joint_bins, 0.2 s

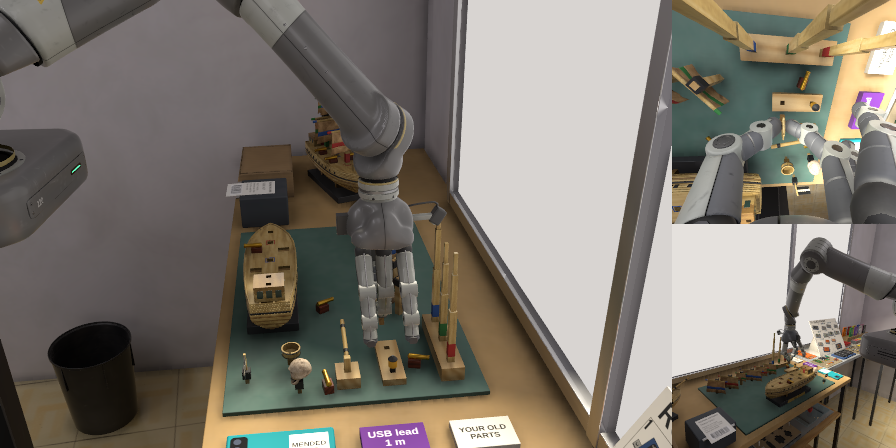R joints -43 63 -48 97 41 54 39, 626 53 106, 1 -9 -100, 12 -99 9, 2, tips 0 -15 175, 30 97 175, 0 10 177, -30 96 176. Torso joints 845. Base. Camera 598 -830 668, -4 90 -43, 100 3 -3

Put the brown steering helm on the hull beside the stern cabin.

113 111 119 148 124 132 125 0 128 128 128 128 128 128 128 128 128 128 128 128 128 128 128 128
